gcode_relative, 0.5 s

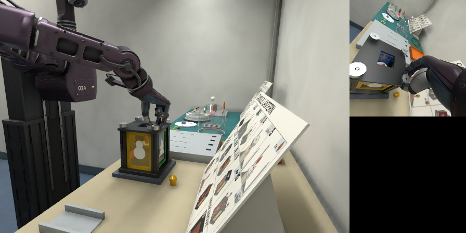R 462 -153 135, 2 5 -100, 45 89 5, 18, tips 13 25 104, 20 55 106, 6 56 105, -8 33 49, -17 33 44. Base. Camera 691 -719 287, -28 94 -20, 96 29 2

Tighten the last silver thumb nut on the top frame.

G91 G1 X-0.7 Y0.9 Z-0.2 A0.1 B2.3 C-41.3 S2.9
M100 (ring) -0.9 0.9 -0.6
M100 (little) -0.3 1.0 -0.6
